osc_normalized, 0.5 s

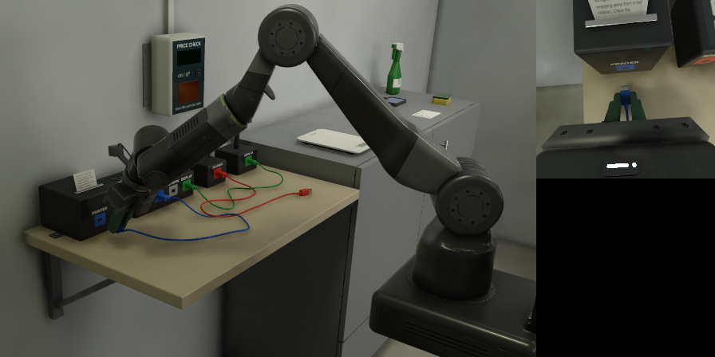R 733 218 41, 47 0 -88, 0 -100 0, 16. Camera -219 1129 616, 50 -80 -33, -84 -55 5

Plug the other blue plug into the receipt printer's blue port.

[0.113, -0.021, 0.031, 0.000, 0.000, 0.000, 0.88]
